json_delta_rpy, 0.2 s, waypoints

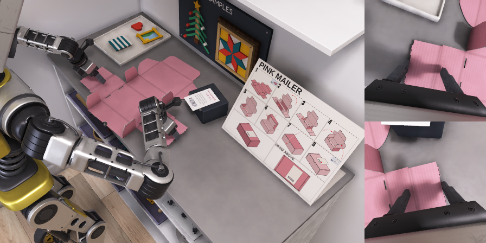R 463 -219 24, 38 4 -92, 3 -100 -3, 80. L 445 211 24, 38 -1 -93, 5 -100 3, 80. Base. Camera -92 -868 1090, 45 46 -77, 71 -70 -1

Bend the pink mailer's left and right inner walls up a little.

{"right": {"position": {"x": -0.1, "y": 14.1, "z": 30.0}, "rotation": {"roll": 1.5, "pitch": -0.3, "yaw": 0.5}, "grip": 0.71}, "left": {"position": {"x": 0.1, "y": -14.1, "z": 30.0}, "rotation": {"roll": -1.3, "pitch": -0.4, "yaw": 0.1}, "grip": 0.71}}
